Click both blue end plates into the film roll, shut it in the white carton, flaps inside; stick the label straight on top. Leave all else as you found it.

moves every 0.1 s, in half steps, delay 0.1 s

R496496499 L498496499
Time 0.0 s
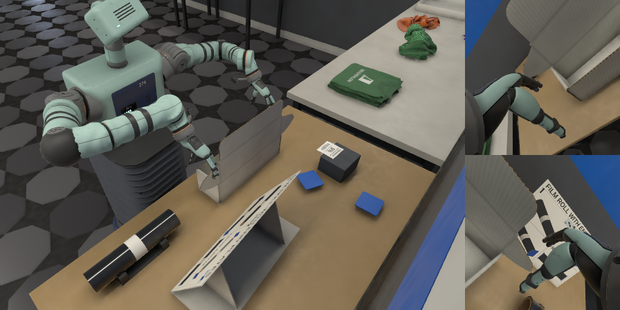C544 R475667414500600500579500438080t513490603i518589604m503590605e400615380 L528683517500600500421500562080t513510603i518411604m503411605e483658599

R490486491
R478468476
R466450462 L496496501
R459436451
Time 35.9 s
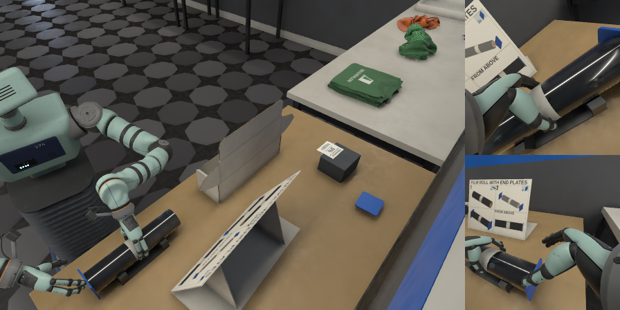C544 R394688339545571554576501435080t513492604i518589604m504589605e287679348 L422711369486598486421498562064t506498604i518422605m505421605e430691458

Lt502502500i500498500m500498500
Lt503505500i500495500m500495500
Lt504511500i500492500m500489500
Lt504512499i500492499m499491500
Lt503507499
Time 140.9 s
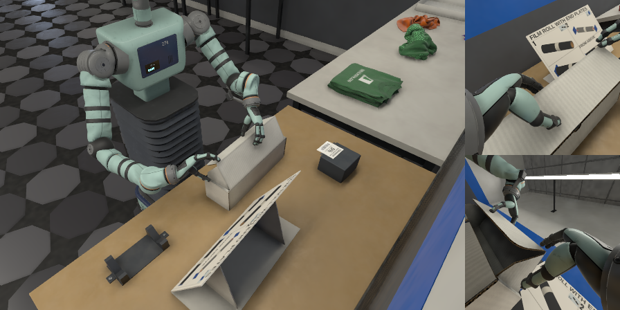C544 R480679424591540501539411523074t513494604i517577607m503584606e373687458 L513682463474591468438509578057t514496604i518426605m503426605e501680560

R496482478504502526500i500506499m500501500 L505522497501500503500
R502490480503502532500i500504499 L505520497501500503500
R510500488498500533500 L504516499500500500500t497497500m500501500
R513506500494496532500 L502516501499500497500
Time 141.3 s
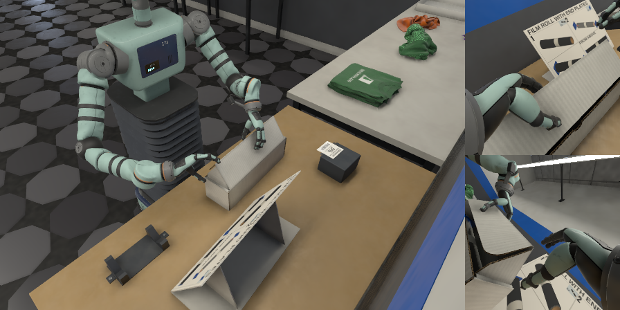C544 R480678419581559501558421521078t513494604i518583606m503585605e369676447 L514685462472591469438508578059t514497604i518426605m503425605e500680560

R517512514492492533500i500501500e512452462 L499516504495500494500t497496500m500502500
R519516525489490530500 L498514506494500492500
R508518528491492522500 L498516506493500489500t497495501
R494520525493494515500 L496518507491500489500
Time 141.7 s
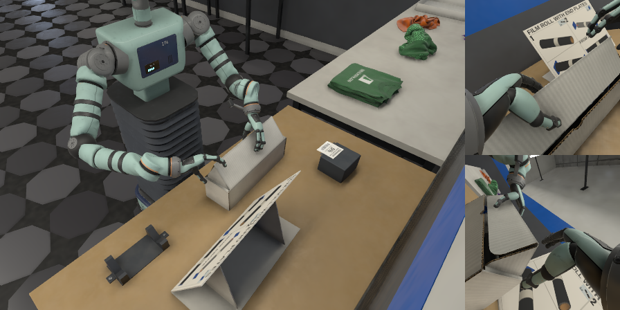C544 R483682423565576500572438529078t513494604i518585605m503585606e371667440 L514688462477591466439514578059t514497604i518426605m504425605e499683563

R487522523 L493518508489500488500t496494500i500502500m499503500
R483518520499498502500 L494516506491500489500t499492500i500504500
R488508513 L496512505496500492500i500505500m500504500
Lt500494500
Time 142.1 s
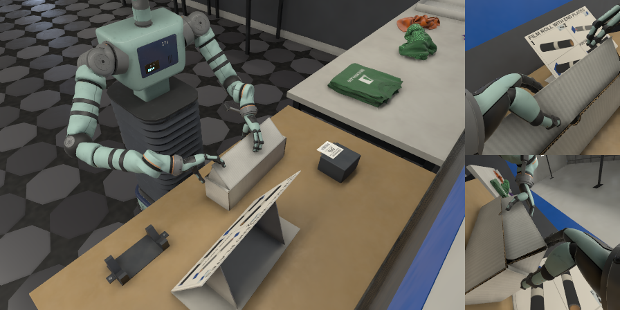C544 R480687427562579500575442532078t513494604i518585606m503585606e367668441 L513690463485590459441525576058t513495605i518425605m503424605e496686567

Lm500505500
R501498503
hold
hold
hold
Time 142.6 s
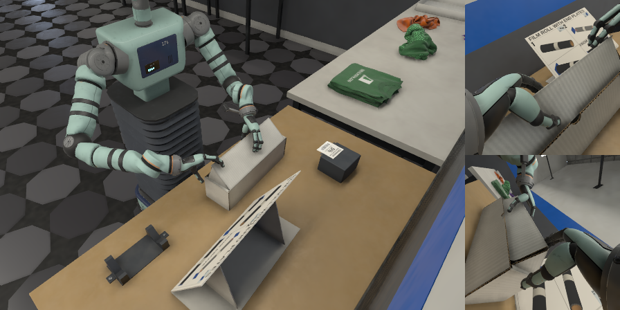C544 R479687427562579500575442532078t513494604i518585606m503585606e367668441 L513690463486590459441526576058t514495605i518425605m504424605e496686567

R501498503
hold
hold
L499498502500500500500
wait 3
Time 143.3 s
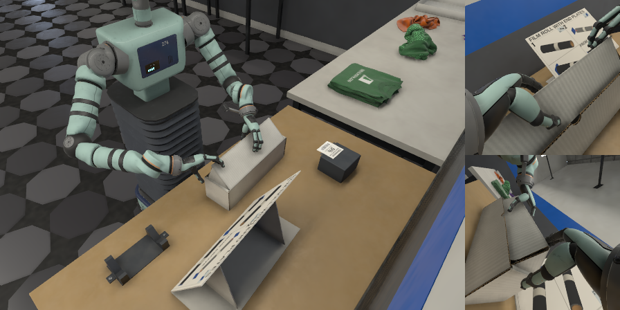C544 R480687427562579500575442532078t513494604i518585606m503585606e367668441 L513690463486590459441526576058t514496605i518426605m504424605e496686567

L499496502500500500500
hold
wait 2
L499496502
hold
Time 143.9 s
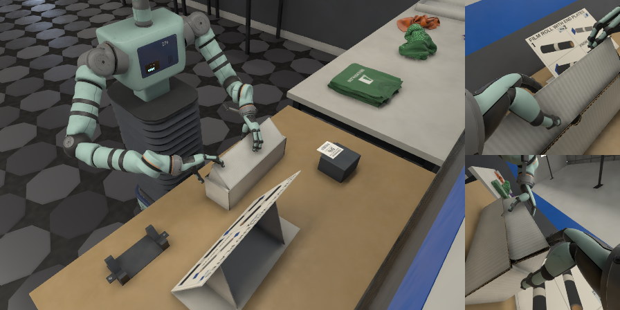C544 R480687427562579500575442532078t513494604i518585606m503585606e367668441 L513689463486590459441526576057t514495605i518426605m503425605e497686567

hold
hold
hold
R496506507i501499500 Lt499497500i500502500m500502500
R493516510500498500500 Lt500499500i500501500m500501500
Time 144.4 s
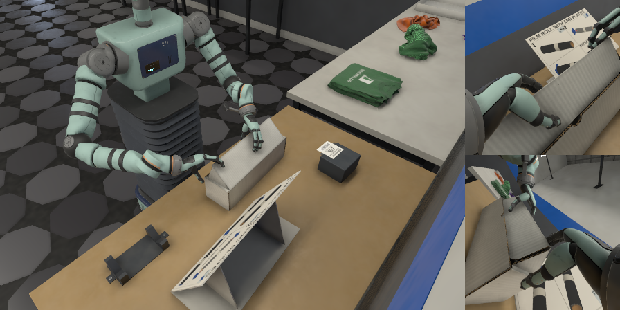C544 R479688427562579500575441532079t513494604i517586605m503585606e367668441 L513689463486590459441526576057t514496605i518427605m503425605e497686567

R490520512 L501494509499500502500t500501500i500499500m500499500
R488526513i502495501 L506486514t500500501i500498500m500498500
R487530515 L510466522t500501500i500496500m500497500
R487532515i503492502 L510442528i500496500m500496500
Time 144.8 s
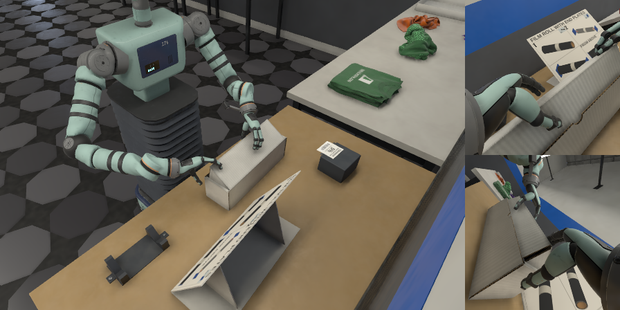C544 R477693429562578501574441532080t513494604i517588604m503585606e365671444 L514686466485590458440526576061t514498605i518425605m503424605e498686568

R490532512i503492502 L510426535502500501500t500505500i500493500m500494500
R491534510 L513418538t499505500
R494530506i502492502 L511428533
R496522505 L506446527
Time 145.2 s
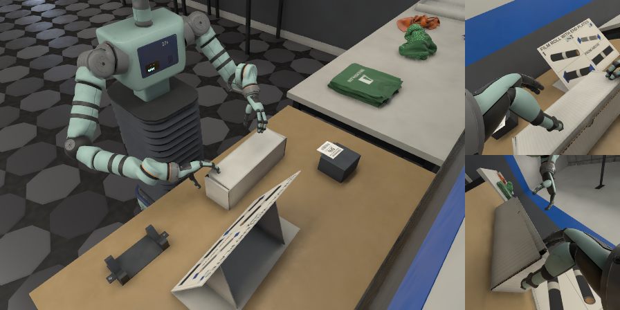C544 R475700431562578501574441532079t513494604i518586604m503585606e364675447 L517670473485590459440525576072t513503605i518418605m503418605e503682568

R496518505 L503468516
R497514503i501493502
R497514501
R499516502
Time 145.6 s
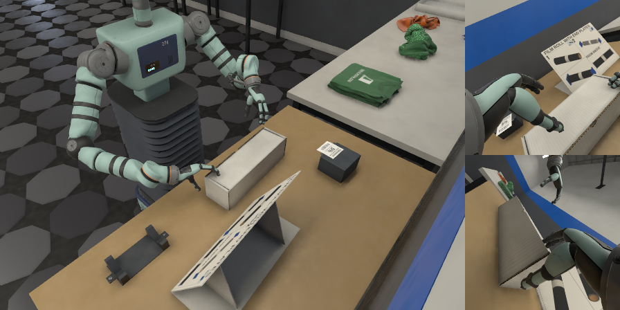C544 R475703431562578501574441532080t513494604i518587604m503587605e364676448 L517666475485590459440525576073t513504605i518418605m503418605e505680568

R499514502i501490503
R501512503m501496500
Ri502487503
Ri502486503m501494500
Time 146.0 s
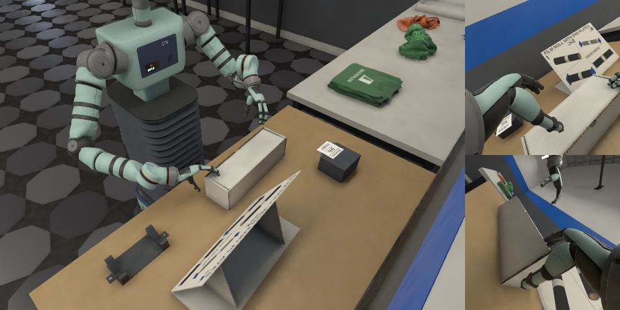C544 R474703431563577501573440532080t513494604i518589604m503588604e364677449 L517667475485590459440525576073t513504605i518418605m503418605e505680567

Ri502485503
Ri502484504m501493501
R501508503
R501502503i502483503m501493501
R499498502i502483503m501493501
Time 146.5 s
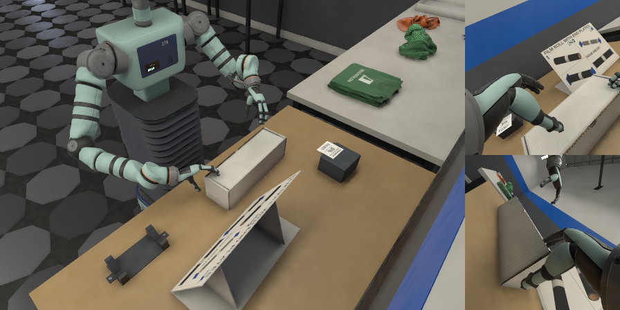C544 R475703431563577501573440532079t513494604i518586605m504585605e364677448 L517667475485590459440525576073t513504605i518418605m503418605e505680567

R499496502i501484503
R499490502
R497484501
R496468501m500502500
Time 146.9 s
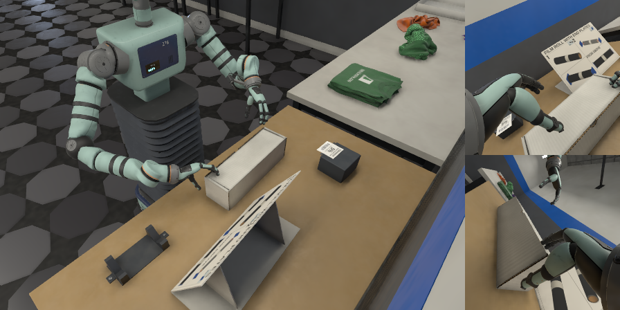C544 R475701431562578501574441532072t513494604i519578607m504580606e363675447 L517667475485590459440525576073t513504605i518418605m503418605e505680568

R497448503i500494500m499504500
R497450503i499506499m499504500
Ri499512498
R501492503i499512498
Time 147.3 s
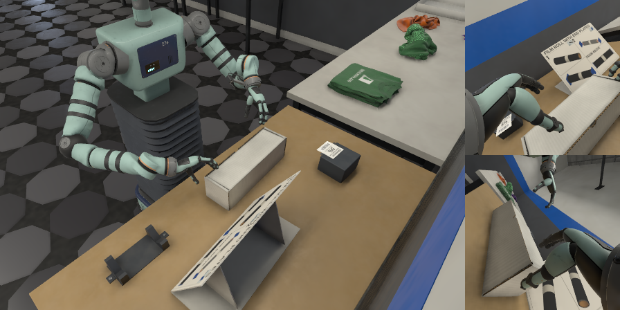C544 R474693431561579501574442532074t513494604i518577607m503584606e362670444 L517667475485590459440525576073t513504605i518418605m503418605e505680568

hold
Rm500501500
R483492507503504499500t500507500i500496499m500495499 L499498502499496496500t500495500i500506500m500506500
R457484516506510494500t500512501i500490500m500489500 L497496503501488490500t500489500i500511500m500511500
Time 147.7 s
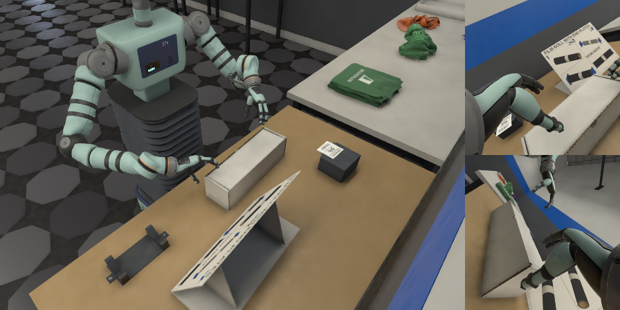C544 R473692432562579501575441531075t513495604i518583606m503583605e360670444 L518667474487590459440526576071t513503605i518419605m503419605e505681567

R432478525510514488500t500512500i500489500m500489500 L494496505502480486500t500489500i500512500m500512500
R415472532513518485500t500511500i500489500m500488500e407514551 L493496502502474482500t500490500i500512500m500512500
R416470535514522483500t500510500i500489500m500488500e408516561 L493496502502470480500t500490500i500512500m500512500
R431472533514522481500t500511500i500490500m500488500e423512560 L493498502502468480500t500490500i500505500m500505500
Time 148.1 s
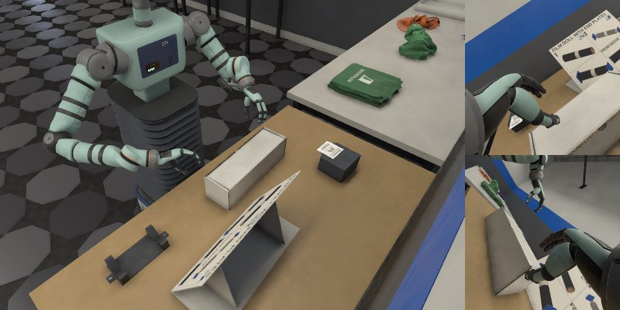C544 R457686438569572498571432515047t513509605i518569606m503569605e340671453 L517666475506591460430533564043t513490605i518434605m503434605e501682564

R453476531516522482500t500511500i500490500m500493500 L497500501503468478500t500491500i500505500m500505500
R473478527516522482500i500494500m500495500 L498500499505470478500t500499500i500503500m500502500e492494479
R488478526514520483500t500503500i500496500m500496500 L498498499503472482500t500491498i500510498m500506499e503488482
R493482521510516487500t500501499i500497499m500498499 L497498501503478484500t500498500i500502500m500501500
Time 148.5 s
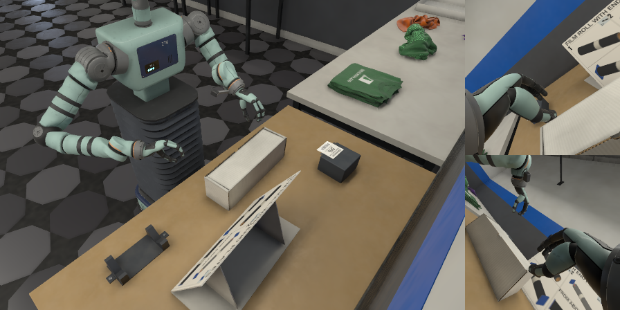C544 R449682443578563494563422495028t513519605i518560606m503560605e330670460 L517666475529589466423543547030t513483605i518441605m503439605e498682560

R495488515507510492500t501510498i500492498m500496499e489448467 L497498503501486490500t500488497i500506498m500503499e503494490
Rt500501500i500499500m500499500e498464474 Lt500502501i500496501m500499501
Lt500503500
R501496504i500504501 Li500496501
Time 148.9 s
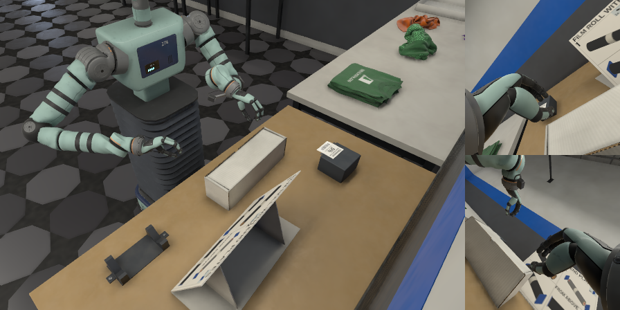C544 R449680444580560492559420490022t513522604i518557605m503558605e328663456 L517667475535588468422546543025t513479604i518441605m503440605e498681559

Rm500501500
hold
hold
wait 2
B504502500
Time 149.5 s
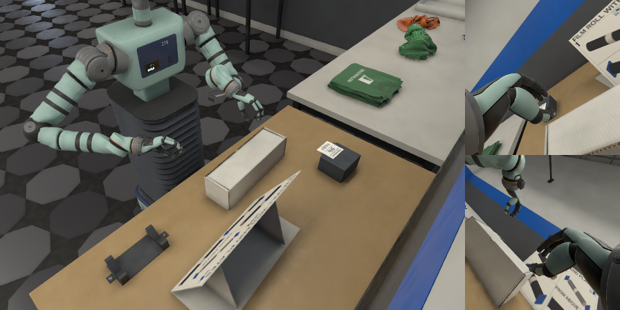C544 R449680445579560492559420490026t513520605i518559605m503559605e328663456 L517667475535588468422546543029t513482604i518440605m503440606e498681559

B514508499
B526517499
B536523499
B542526498
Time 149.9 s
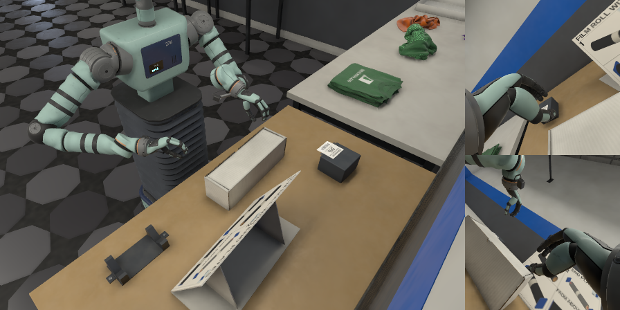C544 R459680442580560492559420490026t513520605i518559605m503559605e340662454 L528666472535588468423547543029t513482604i518440605m503440606e511681557

B543527498
B537523498
B526516499
B513508500
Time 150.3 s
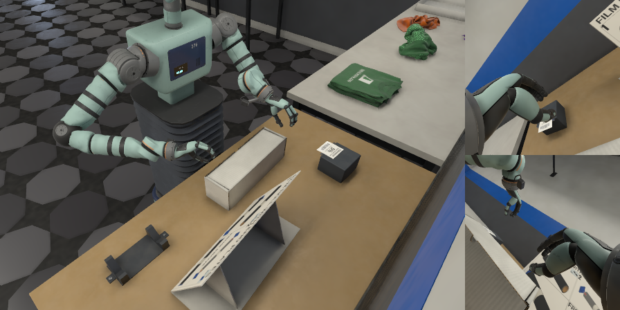C544 R480681438579561491560421490026t513520605i518559605m503559605e358662451 L549668467534589468422545544029t513482604i518440605m503440606e529681552

hold
hold
hold
hold
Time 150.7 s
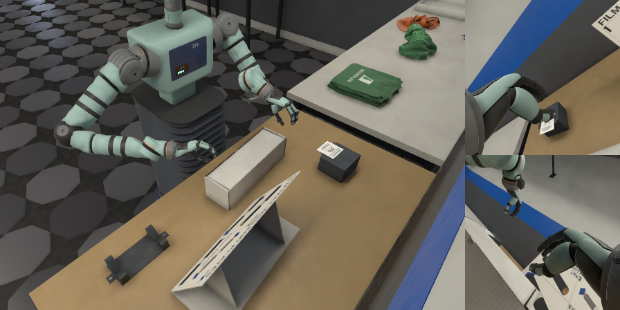C544 R478680438580560491559420490026t513520605i518559605m503559605e359663451 L546666468535588468423547543029t513482604i518440605m503440606e530681552

hold
hold
hold
hold
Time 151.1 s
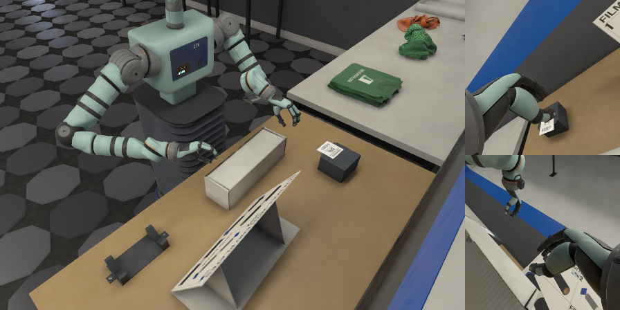C544 R480680438579560491559420490026t513520605i518559605m503559605e359663451 L548667467535588468423546544029t513482604i518440605m503440606e530681552

hold
R506494502501500503500 L513512519496500492500
R514492502503498505500 L527528536490498484500
R520488504504498508500 L539538550486500479500
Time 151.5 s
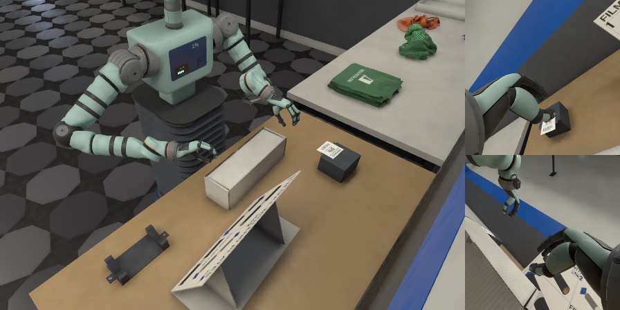C544 R480680438578562493561421489026t513520605i518559605m503559605e360658446 L550670471540585465425552541029t513482604i518440605m503440606e533682559

R520486504507498511500 L545542556484502476500e546498607
R519486506508496513500 L551542558485504474500e546486609
R517486505508496515500 L556540557485506474500e539478604
R518486503510498516500 L560536556485508474500e534470599
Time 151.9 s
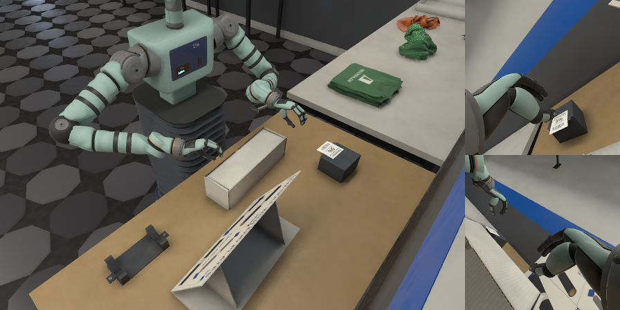C544 R485678439572569498568428486026t513520605i518559605m503559605e367645436 L562679483554571455439570536029t513482604i518440605m503440606e542680582

R518486502511498518500 L563534553487510473500e528464586
R520486498511496520500 L568534544489512474500e522462570
R519486493512496521500 L571534535490516478500e517466552
R513490492511496518500 L560530523493516481500e513474531
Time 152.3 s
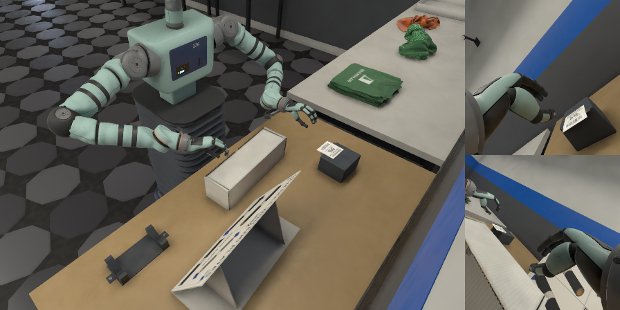C544 R489676438562578506578440482026t513520605i518559605m503559605e375631429 L578687492562555443457584534029t513482604i518440605m503440606e547672599

R507492492508496513500 L545522512496512486500e511482512
R502494494504498508500 L522510505498508493500
R499496497501500503500
R497496501
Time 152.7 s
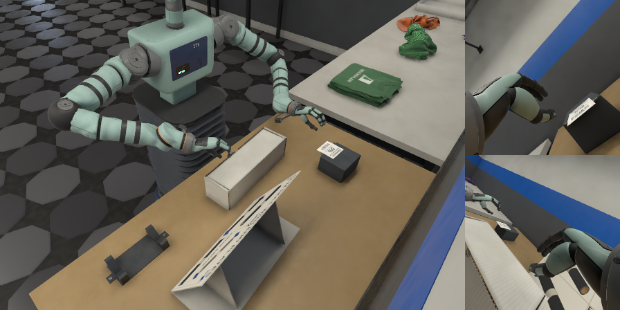C544 R490676437556582511582446480026t513520605i518559605m503559605e378626428 L584690493561550439465587535029t513482604i518440605m503440606e549670600

hold
L499496502
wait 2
L500496500
hold
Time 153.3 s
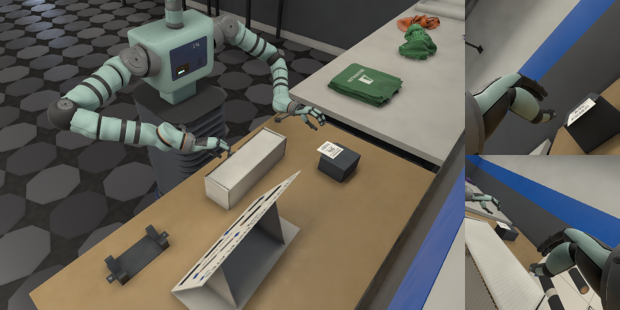C544 R490675437556582511582446480026t513520605i518559605m503559605e378626428 L584690493561550439465587535029t513482604i518440605m503440606e549670600

hold
hold
L506516495
L514536490500502500500
L519548485500506500500
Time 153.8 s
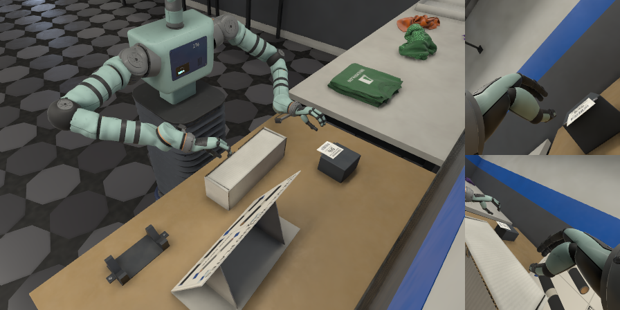C544 R490675437556582511582446480026t513520605i518559605m503559605e378626428 L585693492561550438465587535029t513482604i518440605m503440606e548671598

L522554482500506500500
L522540482
L521522481500502500500
L519512481
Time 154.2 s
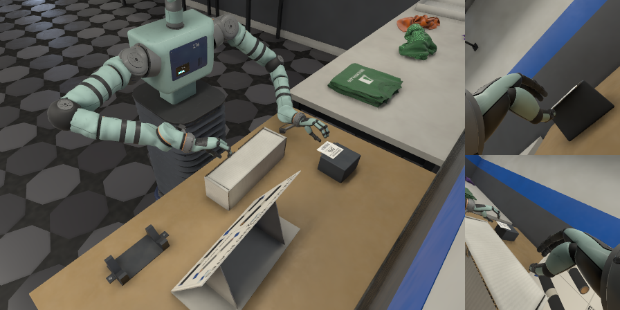C544 R490675437556582511582446480026t513520605i518559605m503559605e378626428 L590703487559550436466587536029t513482604i518440605m503440606e547674591

L517506484e507496471
L511500493
hold
hold
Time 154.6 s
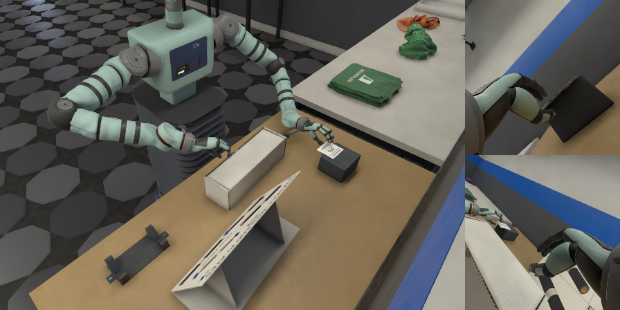C544 R490676437556582511582446480026t513520605i518559605m503559605e378626428 L593705484559550436466587537029t513482604i518440605m503440606e548674588

Lt500498500i500503500m500504499
Lt500495500i500505500m500506499
hold
Li500505500m500505500
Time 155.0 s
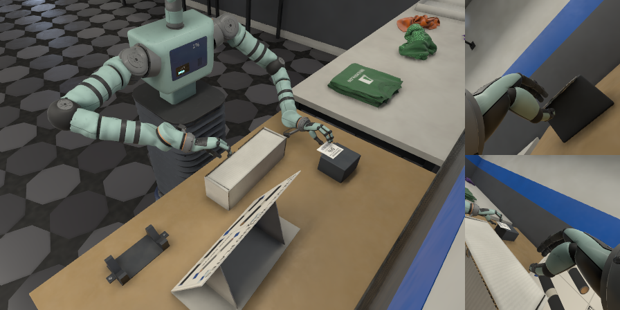C544 R490675437556582511582446480026t513520605i518559605m503559605e378626428 L593705484559550436466587537021t513478604i518444605m503445605e548674588

Lt500497500i500505500m500504500
Lt500497500i500505500m500504500
Lt500497500i500505500m500505500
Lt500497500i500505500m500504500
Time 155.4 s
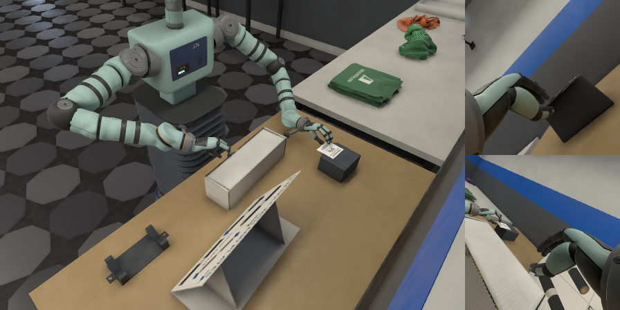C544 R490675437556582511582446480026t513520605i518559605m503559605e378626428 L593705484559550436466587537013t513475604i518450605m503449605e548674588

Lt499496500i500505500m500504500
Li500506500m500505500
Lt500496500i500506500
Lt500496500m500505500
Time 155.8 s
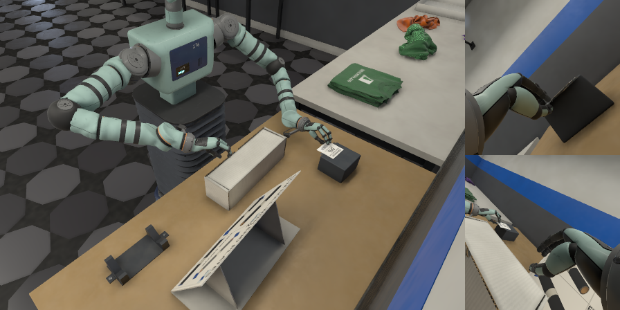C544 R490675437556582511582446480026t513520605i518559605m503559605e378626428 L593705484559550436466587537004t512472604i518455606m503454605e548674588

Lt500495500i500501499m500500499
L500498500t500498499i500503499m500501499
Lt501494498i499506498m500503499
Lt501492497i499508497m500503499
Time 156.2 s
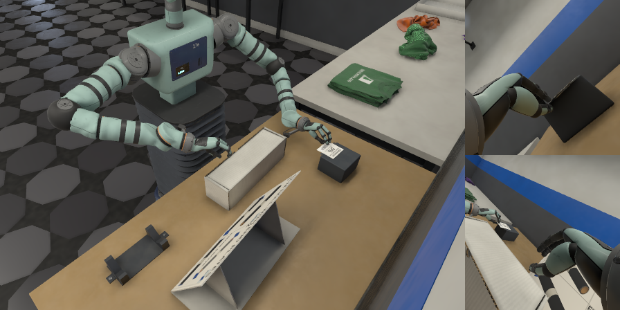C544 R490675437556582511582446480026t513520605i518559605m503559605e378626428 L593705484559550436466587536003t512471605i518456606m503455605e548674588

Li499507498
Lt501493498
hold
Lt501493498i499507497m500503499
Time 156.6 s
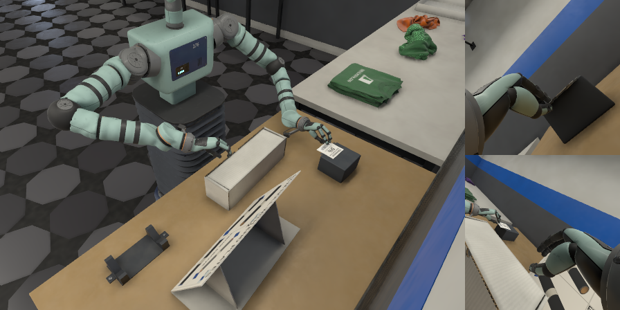C544 R490675437556582511582446480026t513520605i518559605m503559605e378626428 L593704484559549436467587536001t513470604i518457606m503456605e548674588

Lt501491498i499508497
Lt501490497
L500494500t501489496i499509496m501504498
L503490499
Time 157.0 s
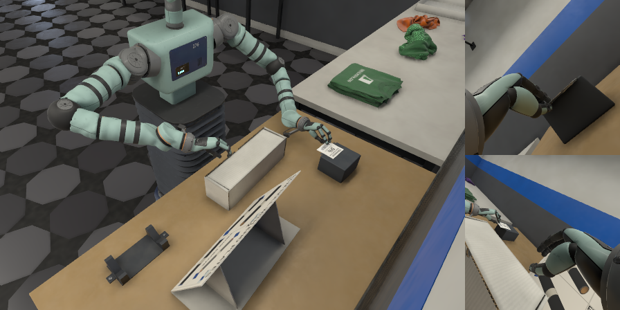C544 R490675437556582511582446480026t513520605i518559605m503559605e378626428 L593704484559549436466587536000t512468604i518457606m503456605e548673588

L503488497t502489496i499510496
L503486497
L502486494
L500486494
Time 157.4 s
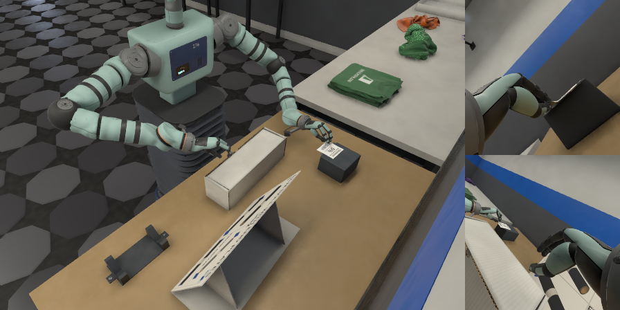C544 R490675437556582511582446480026t513520605i518559605m503559605e378626428 L594701483559550436466587536000t512467603i518458605m504457604e549673588

L500486492
L500486492
L500484494
L500480494
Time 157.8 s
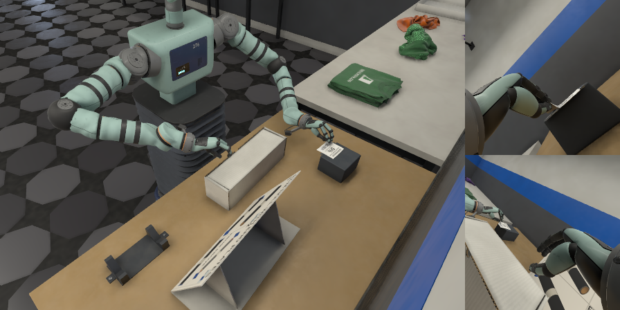C544 R490675437556582511582446480026t513520605i518559605m503559605e378626428 L594699482559550436466587537000t512468603i518459605m504457604e549672587

L500474494
L501466496
L501460498t503486495i499506497m500502499
L498456499t502481494i499503499m500501500
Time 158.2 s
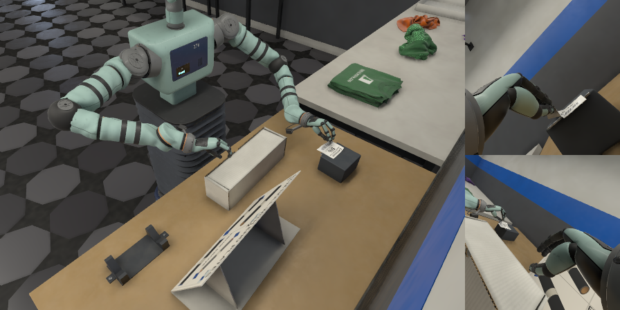C544 R490676436556582511582446480026t513520605i518559605m503559605e378626428 L595694480559550436466586537001t513475605i517464603m504459604e551670587

L494444505t501483495i500499500e515476507
L491430508t500485496i500497501e519468512
L488430511t500492498i500502499m500501500e518470516
L493442508t500497499i500501500m500503499e513476510
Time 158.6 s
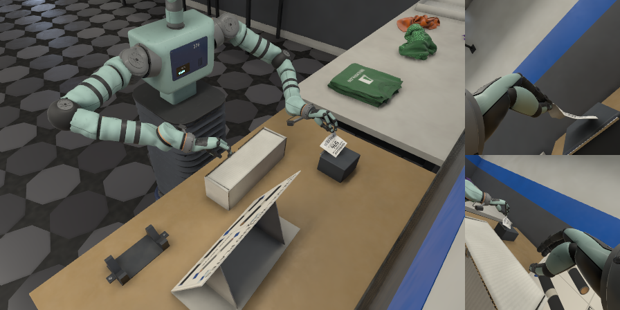C544 R490675437557582511582446481026t513520605i518559605m503559605e378626428 L593681481559550436466587536000t512467604i517463604m504458605e554664590

L499466504
Lt502494499m500501500
L500498500
Lt502495499
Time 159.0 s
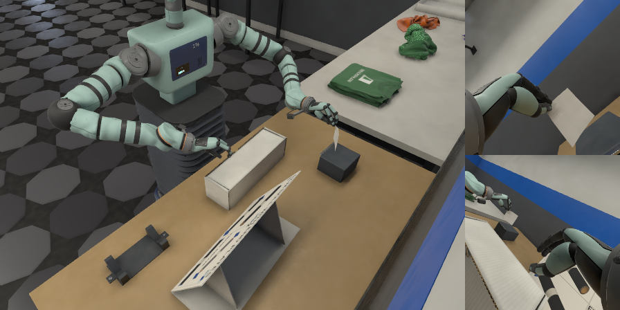C544 R490676437556582511582446480026t513520605i518559605m503559605e378626428 L594677481559550436466587537000t511467604i517461604m504460604e555662591

Lt502495499i500504499
Lt502495498
L497498501m500501500
L497498501t502494498i499504498
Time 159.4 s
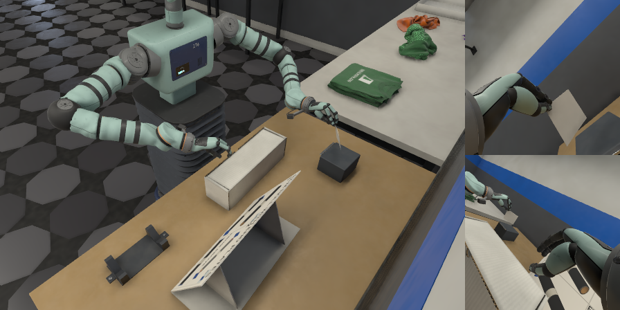C544 R490675437556582511582446480026t513520605i518559605m503559605e378626428 L593677481559550436466587536000t511467604i518462604m504460605e555662591

Lm500502500
hold
hold
L475490499499506497500m500501499
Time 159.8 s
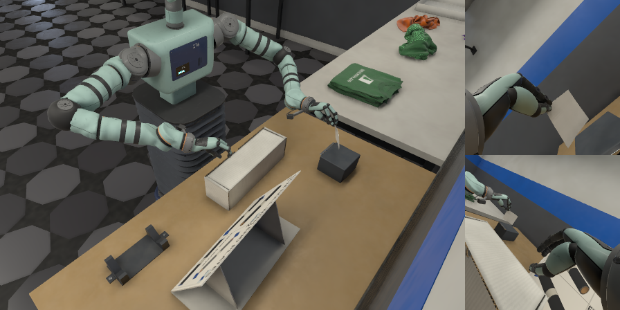C544 R490675437556582511582446480026t513520605i518559605m503559605e378626428 L593677481559550436466587537000t510468604i517464603m504460605e555662591

L450484493499512496500
L432480489497518495500t503492498
L423476486496520492500e501498503
L417474485497522491500t503491497i500503498m500502499e503496499
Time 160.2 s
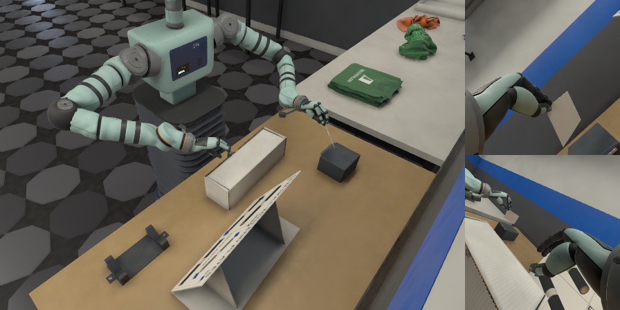C544 R490675437556582511582446480026t513520605i518559605m503559605e378626428 L579674478553546429475589539000t510468604i517464603m504460605e555663592

L417476485496522492500t503489497i499504498e501500496
L417482485496522492500t503488496i499505498m500503499e498504493
L415488484496522492500t504487496i499505498e497506489
L415492484496522492500t504486495i499506497m500504498
